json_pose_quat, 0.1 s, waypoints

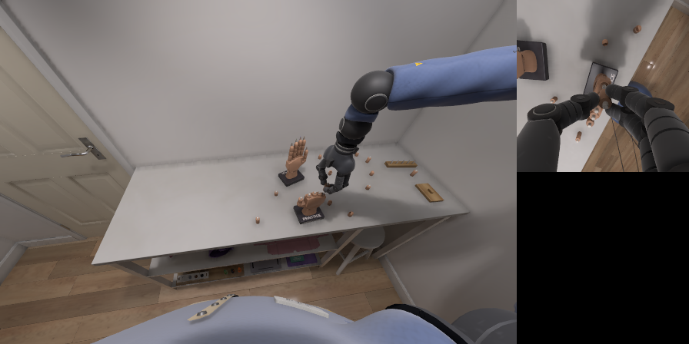R 557 -254 1075, 0 0 -100, -86 -50 0, 7, tips 0 -16 176, 15 13 178, -15 15 178. Base. Camera 134 -4 1608, 67 3 -75, 4 -100 0
{"arm": {"position": [0.557, -0.254, 1.075], "rotation": [0.001, 0.867, -0.499, 0.000], "gripper": 0.007, "thumb": [0.000, -0.016, 0.176], "index": [0.015, 0.013, 0.178], "middle": [-0.015, 0.015, 0.178]}, "base": [0.000, 0.000, 0.000]}

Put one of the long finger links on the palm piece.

{"arm": {"position": [0.558, -0.255, 1.061], "rotation": [-0.002, 0.866, -0.500, 0.000], "gripper": 0.000, "thumb": [0.000, -0.014, 0.176], "index": [0.015, 0.011, 0.177], "middle": [-0.015, 0.012, 0.177]}}
